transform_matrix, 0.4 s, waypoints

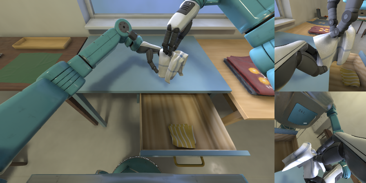R 530 -122 1007, -7 8 -99, -64 76 11, 0, tips 16 37 126, 20 52 126, 5 50 127. L 551 -102 904, -61 -35 -71, -50 87 0, 12, tips 16 -32 124, 21 -57 125, 4 -60 125. Base. Head 0 54. Camera 205 0 1209, 58 0 -81, 0 -100 0
right matrix: -0.766 -0.639 -0.072 0.530 -0.643 0.761 0.081 -0.122 0.003 0.108 -0.994 1.007; gripper: 0.000; thumb: 0.016 0.037 0.126; index: 0.020 0.052 0.126; middle: 0.005 0.050 0.127
left matrix: -0.613 -0.499 -0.612 0.551 -0.355 0.867 -0.351 -0.102 0.705 0.002 -0.709 0.904; gripper: 0.012; thumb: 0.016 -0.032 0.124; index: 0.021 -0.057 0.125; middle: 0.004 -0.060 0.125
base: 0.000 0.000 0.000
head: -0.001 0.949

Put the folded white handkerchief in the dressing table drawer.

right matrix: -0.770 -0.635 -0.068 0.529 -0.638 0.766 0.079 -0.122 0.002 0.104 -0.995 1.006; thumb: 0.019 0.073 0.108; index: 0.019 0.031 0.115; middle: 0.005 0.036 0.119
left matrix: -0.613 -0.499 -0.612 0.551 -0.355 0.867 -0.350 -0.101 0.706 0.003 -0.709 0.905; gripper: 0.000; thumb: 0.015 -0.038 0.124; index: 0.021 -0.048 0.125; middle: 0.004 -0.052 0.125
head: 0.001 0.948
